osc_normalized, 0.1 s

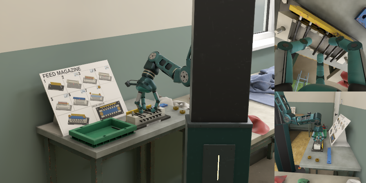R 342 270 64, 0 0 -100, 73 -69 0, 46, tips 0 -32 152, 27 16 151, -27 16 151. Base. Camera -1674 257 707, 96 3 -27, 3 -100 0

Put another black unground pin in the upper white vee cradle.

[0.000, 0.006, 0.049, 0.006, -0.004, -0.010, 0.22, 0.000, 0.000, 0.000, 0.000, -0.003, 0.007, 0.000, 0.000, 0.000, 0.000, 0.000, 0.000]
